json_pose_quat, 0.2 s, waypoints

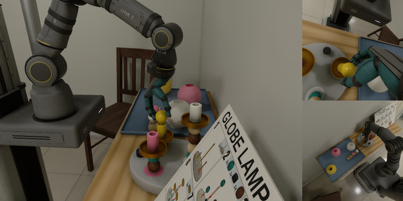R 434 -86 133, 34 -28 -90, -69 57 -44, 44, tips 13 11 104, 18 67 105, 3 68 106. Base. Camera 479 -659 410, -12 92 -38, 99 12 -3
{"arm": {"position": [0.434, -0.086, 0.133], "rotation": [0.097, -0.416, 0.881, -0.203], "gripper": 0.044, "thumb": [0.013, 0.011, 0.104], "index": [0.018, 0.067, 0.105], "middle": [0.003, 0.068, 0.106]}, "base": [0.000, 0.000, 0.000]}

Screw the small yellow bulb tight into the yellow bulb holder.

{"arm": {"rotation": [0.098, -0.422, 0.878, -0.203], "gripper": 0.035, "thumb": [0.013, 0.016, 0.104], "index": [0.018, 0.062, 0.105], "middle": [0.003, 0.062, 0.105]}, "base": [0.000, 0.000, 0.001]}
